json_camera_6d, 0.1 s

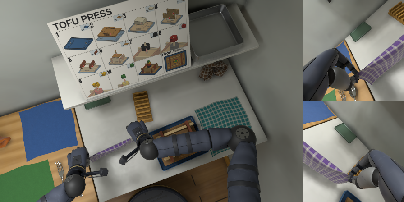R -74 151 1030, -1 30 95, -52 -82 25, 0, tips 13 40 125, 17 51 126, 6 45 62, -10 43 56, -22 42 51. L -275 243 998, -1 30 95, 27 92 -28, 0, tips 16 -40 123, 17 -54 124, 7 -45 63, -10 -43 56, -22 -42 51. Base. Camera 1180, 1 -30 -96
{"right": {"position": [-0.074, 0.151, 1.030], "rotation": [-0.855, 0.493, -0.160, -0.518, -0.818, 0.251], "gripper": 0.000, "thumb": [0.013, 0.040, 0.125], "index": [0.017, 0.051, 0.126], "middle": [0.006, 0.045, 0.062], "ring": [-0.010, 0.043, 0.056], "little": [-0.022, 0.042, 0.051]}, "left": {"position": [-0.275, 0.243, 0.998], "rotation": [0.963, -0.254, 0.087, 0.268, 0.920, -0.285], "gripper": 0.000, "thumb": [0.016, -0.040, 0.123], "index": [0.017, -0.054, 0.124], "middle": [0.007, -0.045, 0.063], "ring": [-0.010, -0.043, 0.056], "little": [-0.022, -0.042, 0.051]}, "base": [0.000, 0.000, 0.000]}

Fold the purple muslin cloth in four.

{"right": {"position": [-0.074, 0.151, 1.030], "rotation": [-0.855, 0.493, -0.160, -0.518, -0.818, 0.251], "gripper": 0.000, "thumb": [0.017, 0.056, 0.119], "index": [0.019, 0.037, 0.120], "middle": [0.006, 0.045, 0.063], "ring": [-0.010, 0.043, 0.055], "little": [-0.021, 0.042, 0.051]}, "left": {"position": [-0.275, 0.243, 0.998], "rotation": [0.963, -0.254, 0.087, 0.268, 0.921, -0.284], "gripper": 0.000, "thumb": [0.016, -0.048, 0.120], "index": [0.018, -0.046, 0.121], "middle": [0.007, -0.045, 0.063], "ring": [-0.010, -0.042, 0.056], "little": [-0.021, -0.041, 0.051]}, "base": [0.000, 0.000, 0.000]}
